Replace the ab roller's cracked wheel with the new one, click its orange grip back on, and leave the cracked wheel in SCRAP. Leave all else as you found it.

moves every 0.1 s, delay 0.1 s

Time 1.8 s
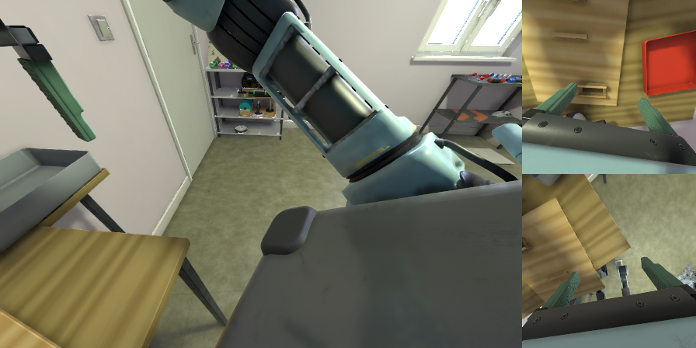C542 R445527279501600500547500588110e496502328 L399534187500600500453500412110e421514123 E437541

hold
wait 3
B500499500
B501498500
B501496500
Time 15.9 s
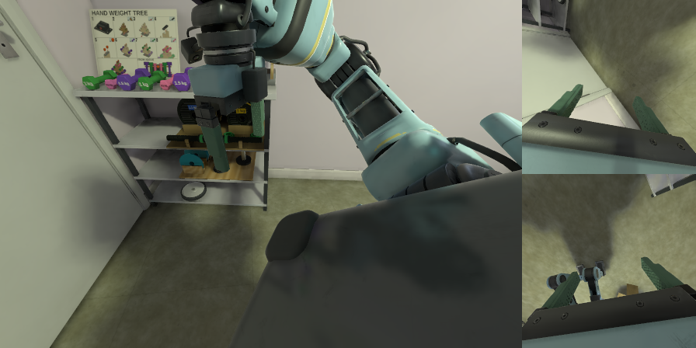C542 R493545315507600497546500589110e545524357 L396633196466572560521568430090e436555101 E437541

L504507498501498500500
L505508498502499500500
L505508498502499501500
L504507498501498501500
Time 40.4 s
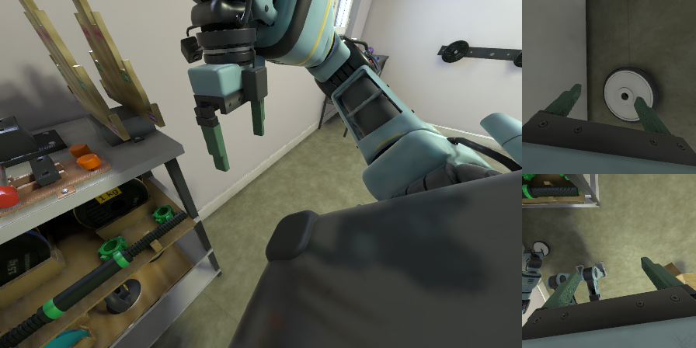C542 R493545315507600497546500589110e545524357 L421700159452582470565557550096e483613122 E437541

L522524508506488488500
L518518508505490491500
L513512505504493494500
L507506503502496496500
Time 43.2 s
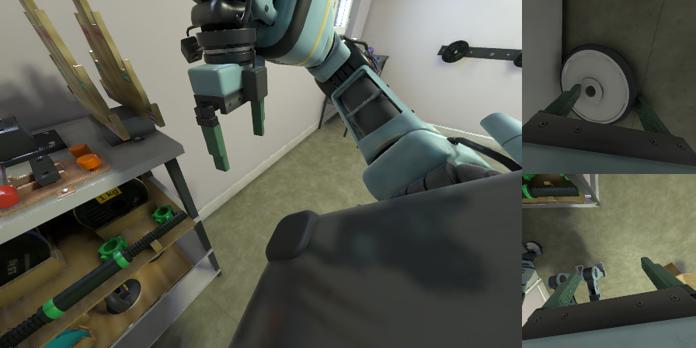C542 R493545315507600497546500589110e545524357 L416722144475592471560538570096e470614128 E437541

hold
hold
hold
L500501498
L499501497
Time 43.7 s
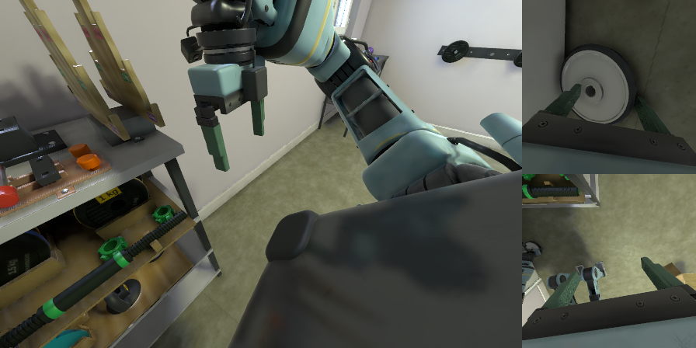C542 R493545315507600497546500589110e545524357 L415722143475592471560538570096e470614128 E437541

L498501496
L498501496
hold
hold
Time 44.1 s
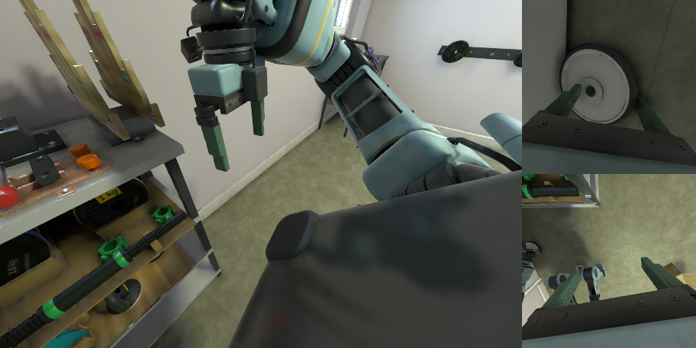C542 R493545315507600497546500589110e545524357 L414723142475592471560538570096e469614128 E437541

hold
L499500499
L498500497
L498500496
L497500495
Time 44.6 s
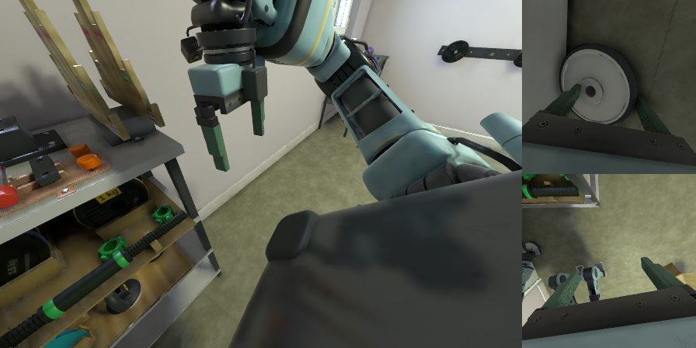C542 R493545315507600497546500589110e545524357 L414723142475593472561538570096e469614128 E437541

hold
hold
L497495496
L497491496e497494492
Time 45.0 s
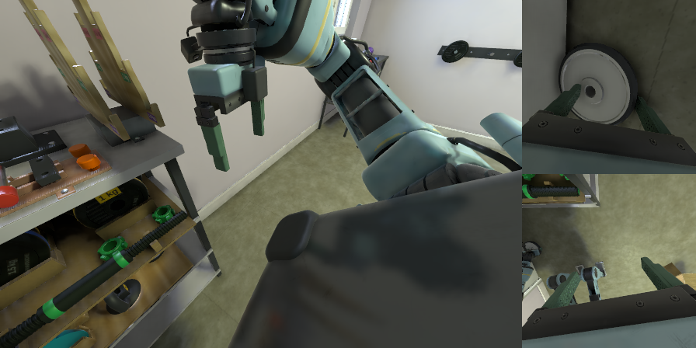C542 R493545315507600497546500589110e545524357 L414723142476593472561537570096e469614128 E437541

L497489496e495492489
L497489495e495493489
L497489495498500501500e497494490
L497488494497500502500
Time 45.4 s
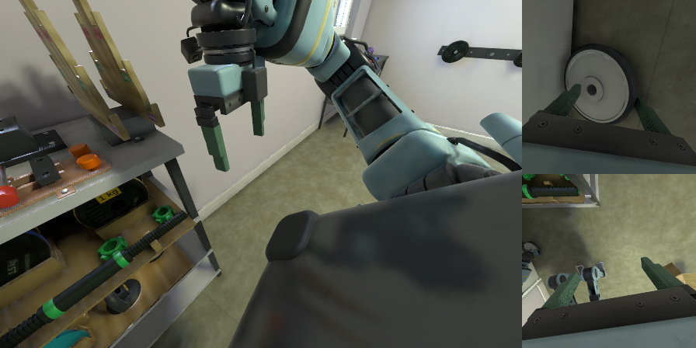C542 R493545315507600497546500589110e545524357 L414719142476593473561537570096e467611124 E437541

L496488494
L495488494497500502500
L495489494
L495489493497500502500
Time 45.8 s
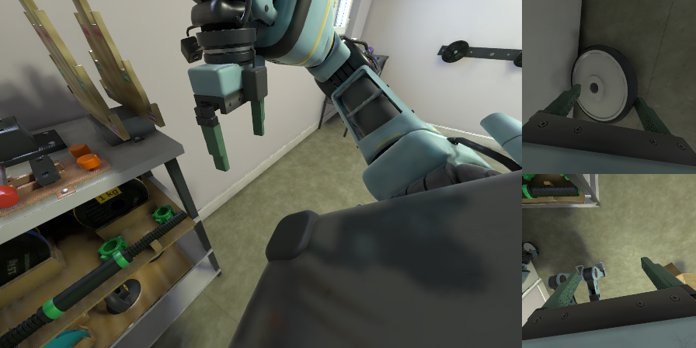C542 R493545315507600497546500589110e545524357 L414714142474592471561538570096e467609120 E437541

L496488494497500503500
L496486495496500503500
L496485495496500503500
L495483494495500504500
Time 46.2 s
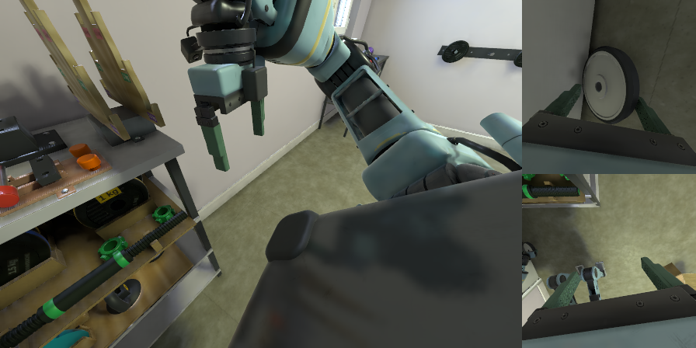C542 R493545315507600497546500589110e545524357 L413708140472590468559543568096e467607117 E437541

L494484492494500505500
L492487490494500505500
L491494490494500505500
L492501491495500504500
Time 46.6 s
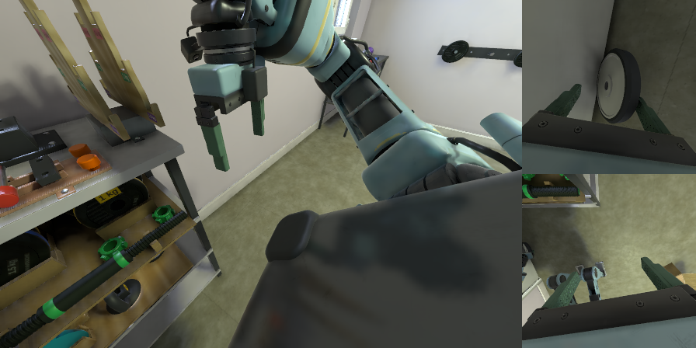C542 R493545315507600497546500589110e545524357 L410702136465585460556552564096e467605114 E437541

L496503495497500503500
hold
hold
hold
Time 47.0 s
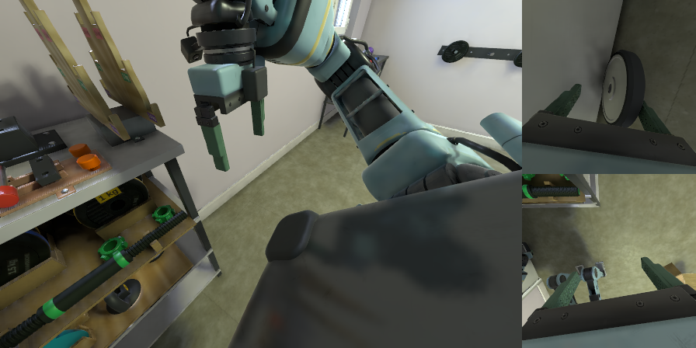C542 R493545315507600497546500589110e545524357 L408703134462582457554557562096e467606116 E437541

L500500500500500500460
L500500500500500500460
L500500500500500500460
L500500500500500500460
L500500500500500500460
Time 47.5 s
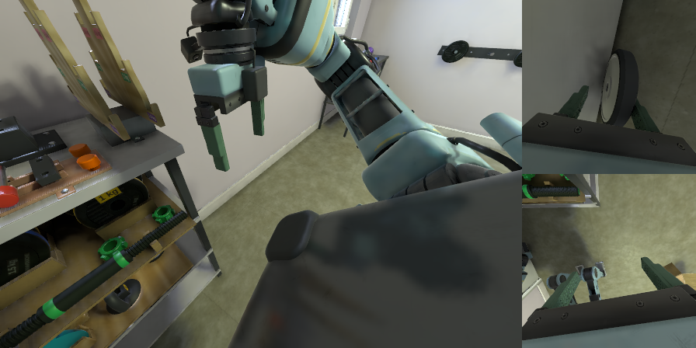C542 R493545315507600497546500589110e545524357 L408703134462582457554557562064e467606116 E437541

L500500500500500500460
L500500500500500500465
hold
hold
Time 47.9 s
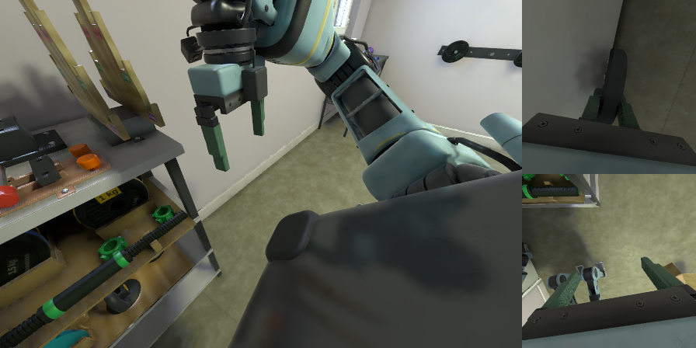C542 R493545315507600497546500589110e545524357 L408703134462582457554557562028e467606116 E437541

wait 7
L502495503
L505489507
L506484512499503500500
L506483518499507500500
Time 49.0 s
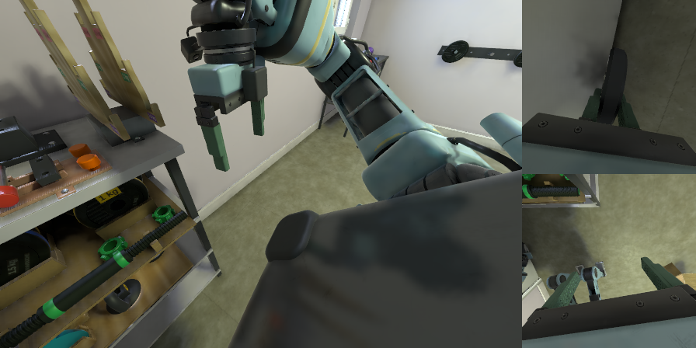C542 R493545315507600497546500589110e545524357 L410700136462582458554557562028e467605115 E437541

L505484524500512501500
L504484527500516502500
L504484530499518502500
L504484530499518501500
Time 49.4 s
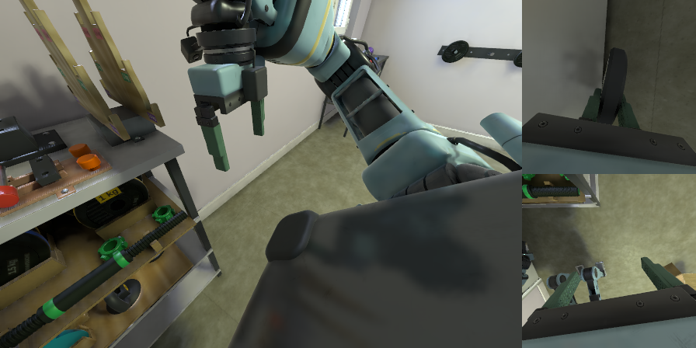C542 R493545315507600497546500589110e545524357 L412692147453581465565558550028e468603112 E437541

L504484530499518501500
L504484531500518502500e500498498
L505485531500518502500
L505485531499518502500e492496499
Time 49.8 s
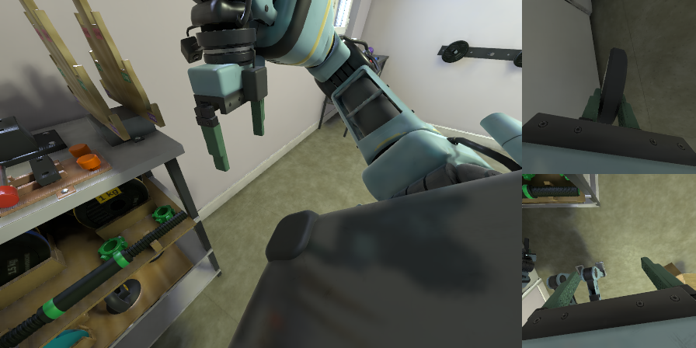C542 R493545315507600497546500589110e545524357 L414686161444580479574560530028e467602111 E437541

L504484531499518502500e485493500
L504484530500517501500e482492501
L504488524500514501500e484493501
L503492516500510501500e490496501
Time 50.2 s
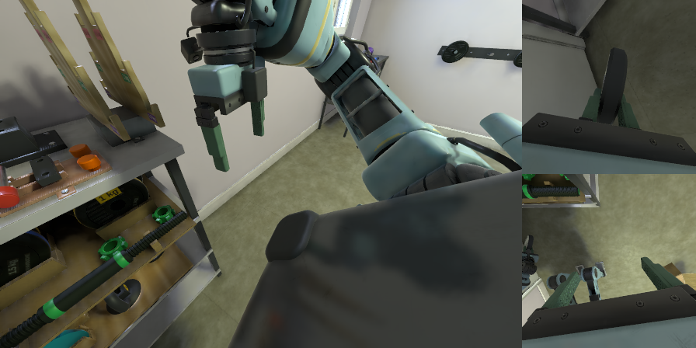C542 R492545315507600497546500589110e545524357 L416679174439579494578562509028e461599111 E437541

L502495508
L500498503500501500500
hold
hold
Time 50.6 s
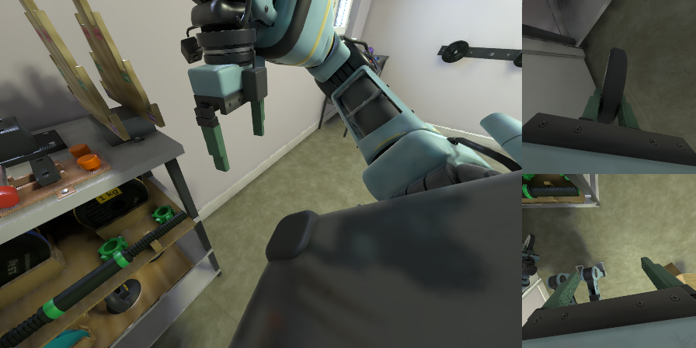C542 R493545315507600497546500589110e545524357 L417677177438578497578562504028e459598111 E437541

hold
B497500504
B492499512
B486498521
B480498529
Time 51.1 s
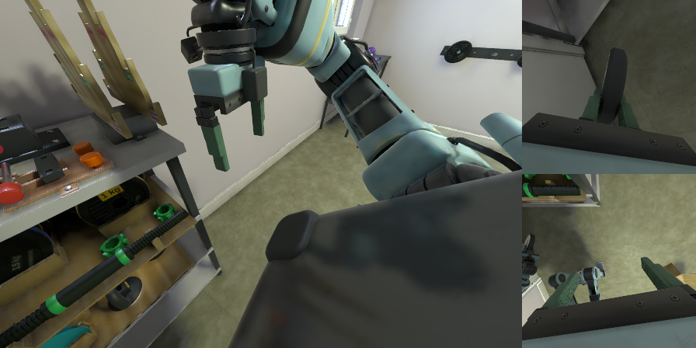C542 R493545315507600497546500589110e546524357 L417678177438578497578562504028e459598111 E437541

B474497537
B469496545
B464495551
B460495558
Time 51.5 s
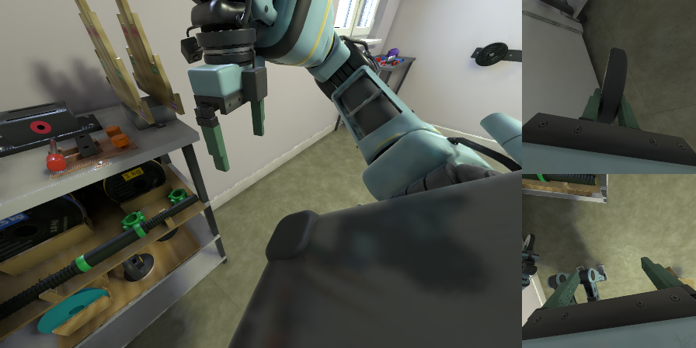C542 R493545315507600497546500589110e545524357 L417678177438578497578562504028e459598111 E437541

B457494564
B453493569
B450492573
B447491576
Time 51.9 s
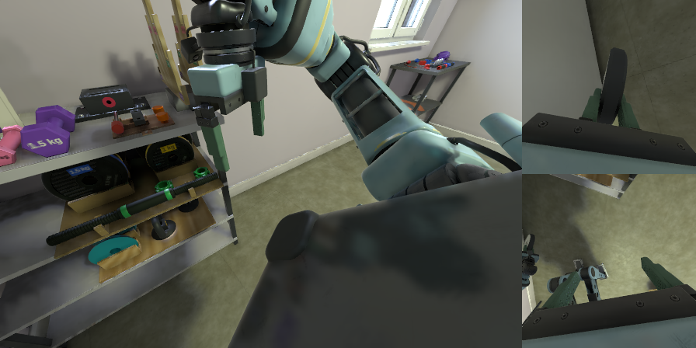C542 R493545315507600497546500589110e546524357 L417678177438578497578562504028e459598111 E437541

B446491579
B445491581
B444491582
B444491581
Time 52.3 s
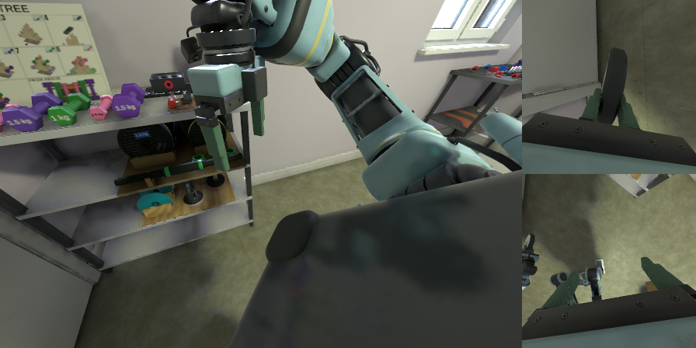C542 R493545315507600497546500589110e544524355 L417678177438578498578562504028e465598107 E437541

B445491581
B447491579
B449492576
B451492572
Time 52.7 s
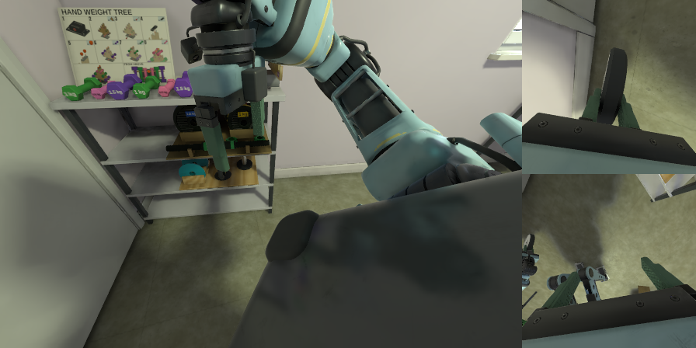C542 R493545315507600497546500589110e545524357 L417678177438578498578562504028e459598111 E437541

B453493568
B457494562
B461495557
B466495550
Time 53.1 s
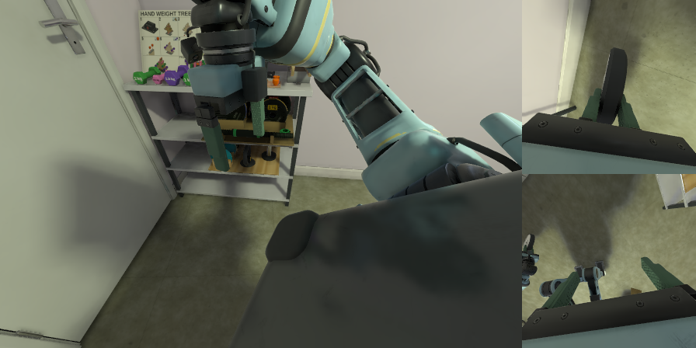C542 R493545315507600497546500589110e545524357 L417678177438578498578562504028e459598111 E437541

B471496543
B476497536
L500500500 B481498528
B486499519
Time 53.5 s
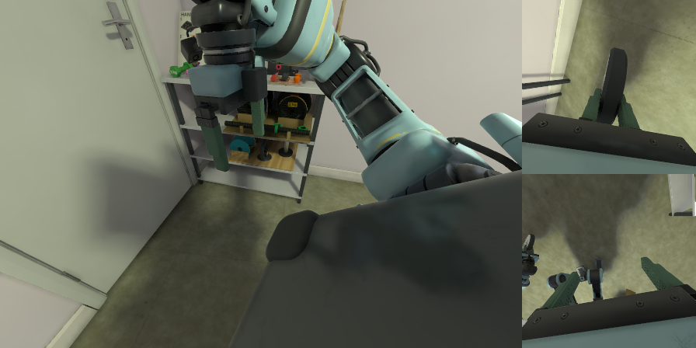C542 R493545315507600497546500589110e545524356 L417678177438578497578562504028e460598110 E437541

B492499511
hold
hold
hold
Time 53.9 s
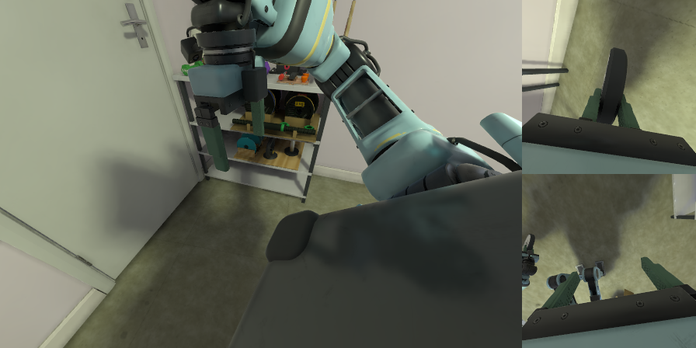C542 R493545315507600497546500589110e545524357 L417678177438578497578562504028e459598111 E437541

hold
hold
L500499500
R500497500e500497500 L500497500e500497500
R500492500e501492499 L500492500e500493499
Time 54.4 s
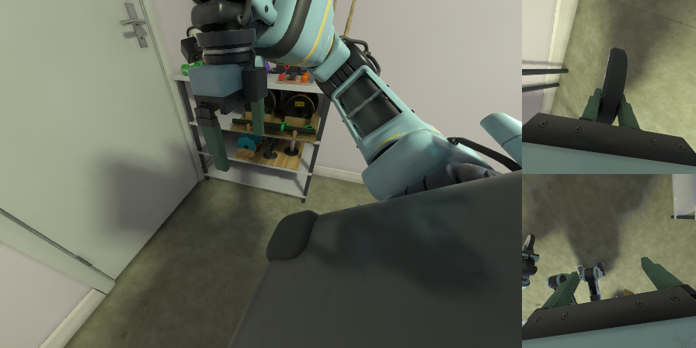C542 R493545315507600497546500589110e545524357 L417677177438578497578562504028e459598111 E437541

R501487500e502487498 L500487500e500489499
R501482499e503482498 L500482500e500484499
R501477499e503477497 L500477500e500480498
R501473499e502476496 L500473500e500478497
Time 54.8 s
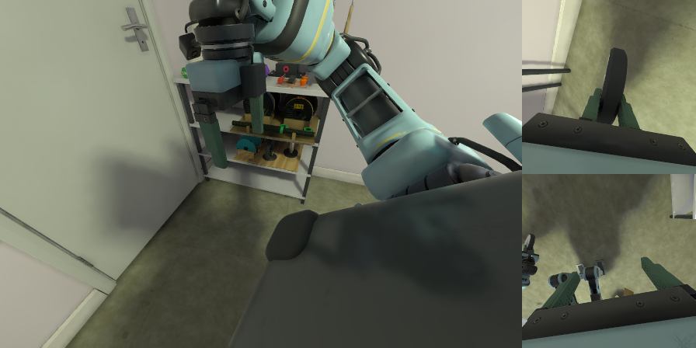C542 R492544315507600497546500589110e545523356 L416676177438578497578562504028e458598111 E437541

R500473500e501477496 L499472500e500478497
R500477500e501479497 L499476501500500501500e501479499
R500479500e503479497 L500479501e502479501
R500479500501500501500e504478497 L500479501e503478501
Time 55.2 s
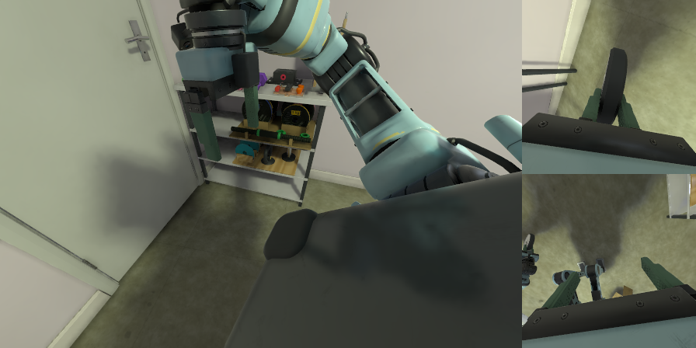C542 R489542316507600497546500589110e543522356 L413674179438578497578562504028e455597112 E437541

R501477500e503477497 L499476500e502477500
R501478500e503478497 L500477500e502477500
R500479500e502479497 L500479500e502478500
R499480500e502479497 L500480500e503479501
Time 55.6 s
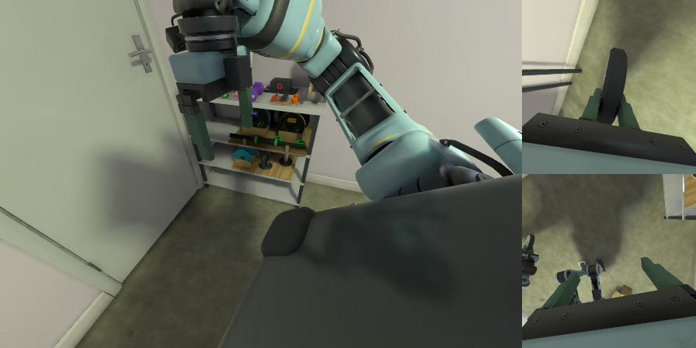C542 R486543318506600497546499589110e541523357 L410675181437578497578563504028e453599114 E437541

R500481500e503480497 L500481500e503479501
R500480500e503480497 L500480500e503478501
R500479500e502479497 L500479501e502477501
R500479500e503478497 L500479500e502477501
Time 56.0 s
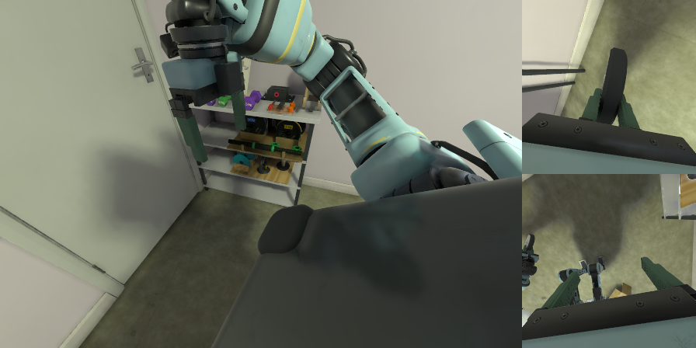C542 R482545320506600497546500589110e538524357 L405677183437578497578563504028e450599117 E437541

R500480500e503479497 L500479500e502478501
R500481500e502479497 L501480500e502479501
R499481501e502480497 L500481500e502479501
R499481501e502480497 L500481500e502479501
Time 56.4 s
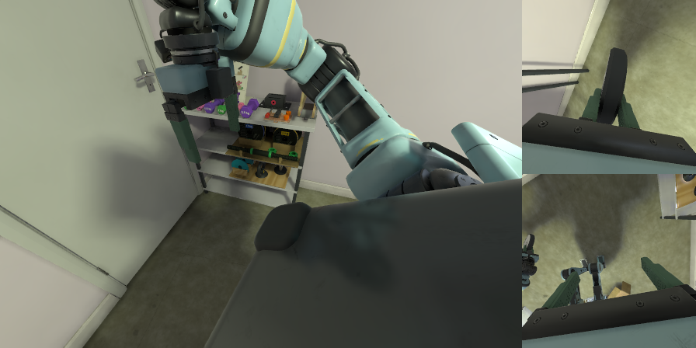C542 R479546321506600497546500589110e536526358 L403679184437578497578563504028e448601118 E437541

R500481500e502480497 L501481500e502479501
R500480500e501479497 L501480500e501478500
R499480500e501479497 L500480500e501478500
R499483500499500499500e502480498 L500482500e501479501
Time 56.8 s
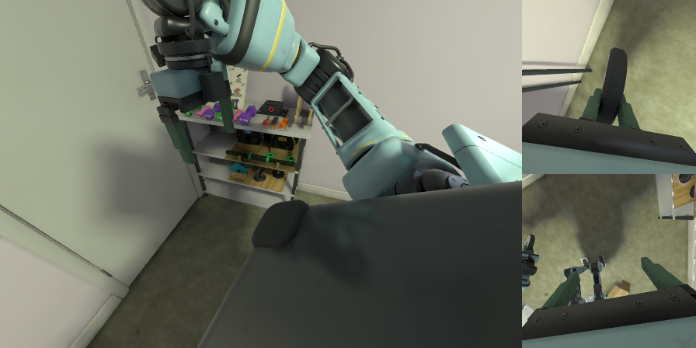C542 R476548323506600497546500589110e534527358 L400680186437578497578563504028e445602120 E437541

R500486501e503481498 L501486500e502481502
R500491501e502487499 L501490500e501486502
R500495500e500493499 L501495500500500499500
hold
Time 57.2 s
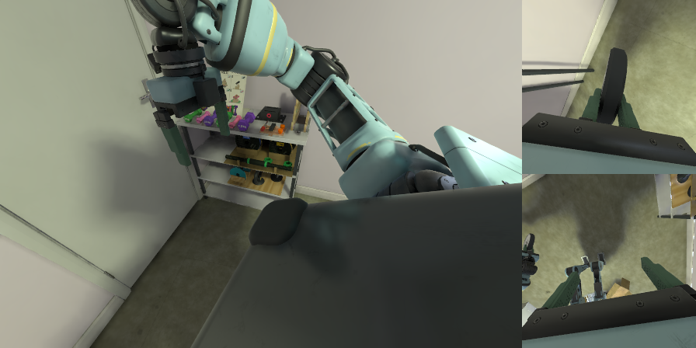C542 R473551325507600496546500589110e532529358 L398683187437578497578563504028e443603123 E437541

R500499500
hold
hold
hold
L496500506502502500500e493497502
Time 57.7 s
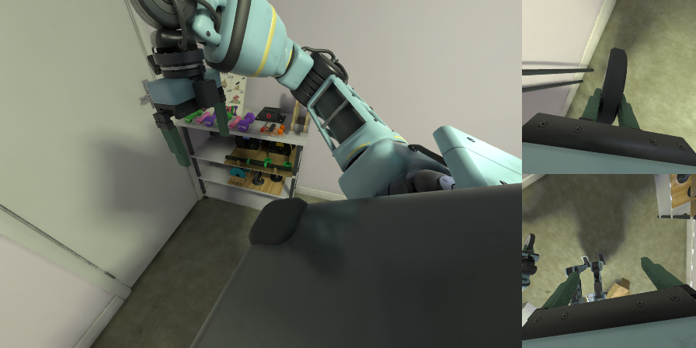C542 R473551325507600496546500589110e532529358 L398683187438579497579562504028e443603123 E437541

L491501514504505499500e486494505
L484502523506508497500e480490509
L481502531509511496500e476488513
L479501535510513495500e474486515
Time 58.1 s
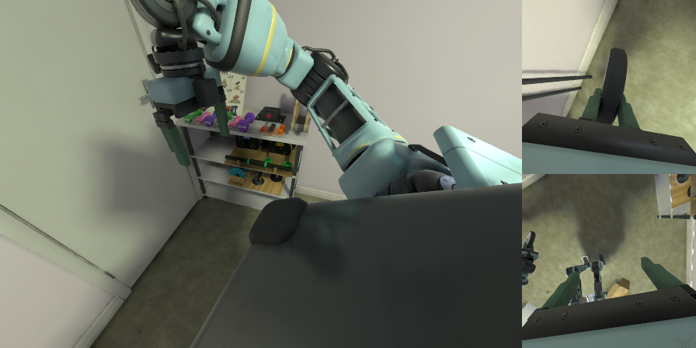C542 R473551325507600497546500589110e532528358 L394684193440580506580560502028e438600125 E437541

L481501536511513495500e475486516
L481499536511513495500e475485518
L483498535511513495500e476485520
L484496534511514495500e477483521
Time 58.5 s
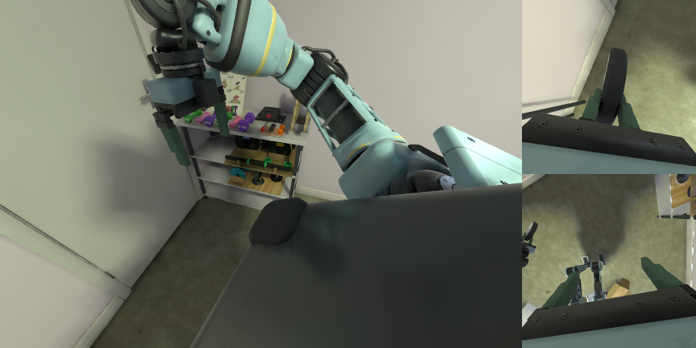C542 R473551325507600497546500589110e532528358 L385685208450581530584554495028e427594133 E437541

L486494533511514495500e478483524
L486491532510513495500e478481526
L487487532510513495500e478480528
L488481530510513495500e479477528
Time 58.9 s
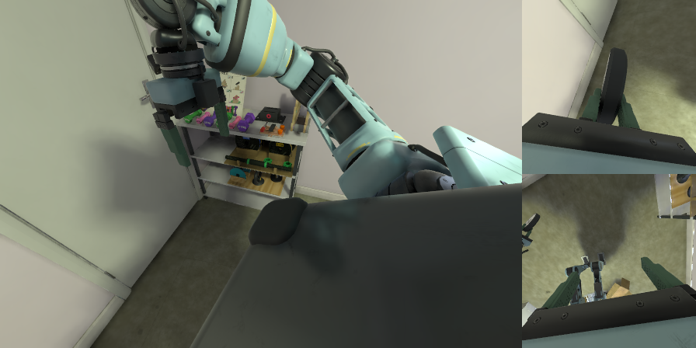C542 R473551325507600497546500589110e532529358 L379683223465578551586549486028e417587143 E437541

L489475528510513494500
L491466526509513494500
R500500500500500500490 L492459523507512494500e486470515
R498500499 L494452518504510494500e486464510
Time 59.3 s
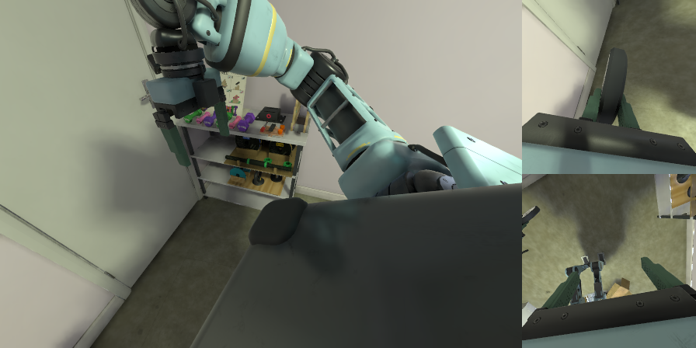C542 R473551325507600497546500589110e532528358 L374670237485571569586543474028e408573156 E437541

R496500498501500501500e500495499 L496449513501507495500
R493500498501500502500e499492498 L498447509499504496500
R491500498501500503500e498493498 L500446505497503496500
R489501497502500503500 L501446502495502497500e496446504
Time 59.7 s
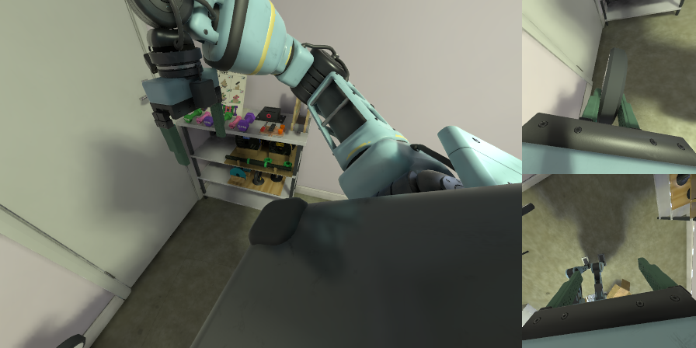C542 R472551324506600497546500589100e532527358 L372651242496570571586538467028e404557158 E437541

R487501496502500504500 L502447500495501497500e500450500
R485501495502500504500 L503446499495501497500e504451497
R483501495502500504500 L506447499495502496500e507454497
R481501494502500505500 L507446498495502496500e509458494
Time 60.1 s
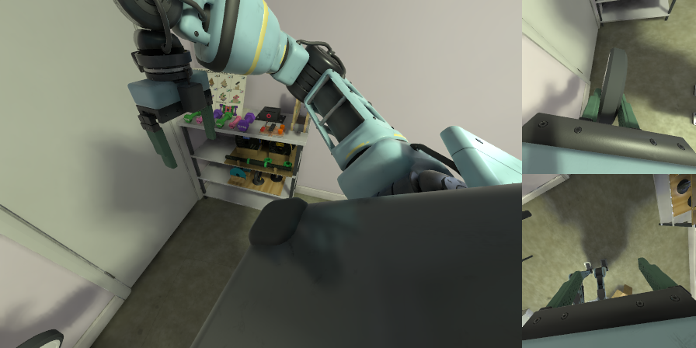C542 R466551323500600500546500589100e529525357 L373627242502576565587531462028e403534158 E437541

R480501494503500506500 L509447496495502497500e511462490
R479501494503500506500 L510447494495502497500e512466488
R479501494503500506500 L512448494495501496500e512472486
R480501494503499506500 L513448493494501495500e512478483
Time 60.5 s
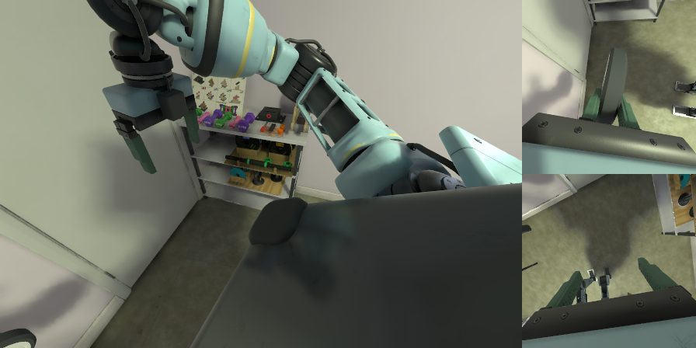C542 R457552320492600504546500589100e523524356 L377604240507580559588523458028e408517155 E437541

R480501493503499505500 L514448493494502496500e511483483
R481501494503500505500 L514448492495502496500e510488482
R483500495502500505500 L513447492495502496500e508493483
R485500496502500505500 L513448492495502496500e505497487
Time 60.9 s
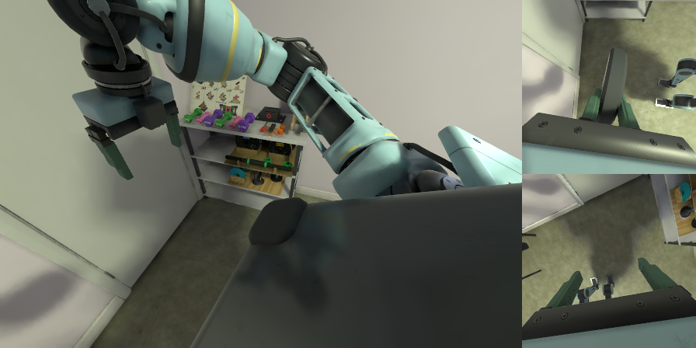C542 R448552317485598509546499589100e517523354 L383581237514585551588514454028e413508147 E437541

R487500496502500504500 L513449493495502496500e503500489
R489501496501500503500 L512456493496501496500e501502493
R491501497501500502500 L509464494496501497500e500502497
R494500498501500502500 L506474496497501498500e499503499
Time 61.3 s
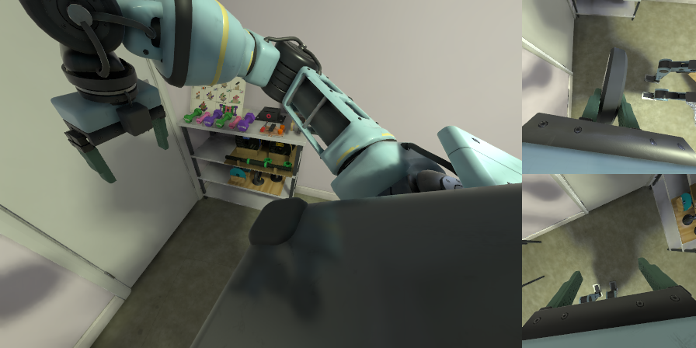C542 R442553316479597511546500589100e514523352 L389560233520588544587505451028e415508142 E437541

R496500499 L505482498499501498500e498504500
R498500500 L503491499e498504499
hold
L500500501500500500500
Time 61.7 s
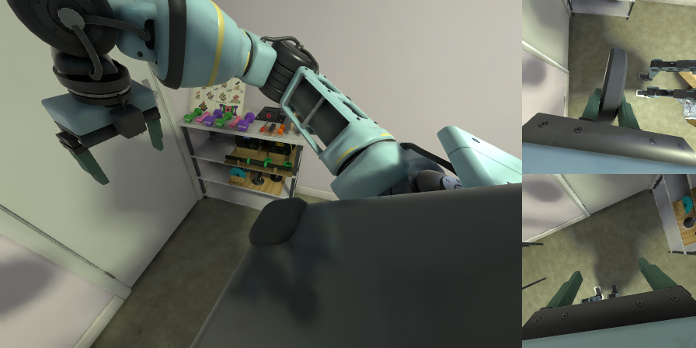C542 R440553315477597512546500589100e513523352 L391552231522588541587501450028e414509142 E437541

L500500501
E502500
E515501
E540504
